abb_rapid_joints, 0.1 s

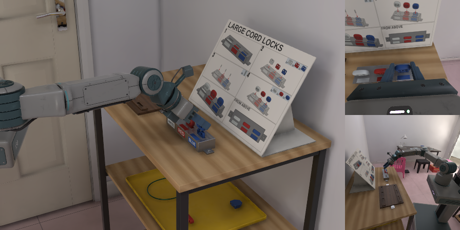R joints 69 83 88 101 85 -41 15, 700 -126 927, 68 27 -68, 38 -93 0, 43. Torso joints 502. Camera 521 -1349 1559, 7 89 -44, 100 -8 -1
MoveAbsJ [68.8,83.0,87.8,100.9,85.3,-40.5,14.9], vmax, fine, tool0;
g_MoveTo 43.3;
Set_torso [502.1];

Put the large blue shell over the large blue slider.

MoveAbsJ [68.8,83.3,87.3,100.9,84.8,-40.2,15.1], vmax, fine, tool0;
g_MoveTo 33.4;
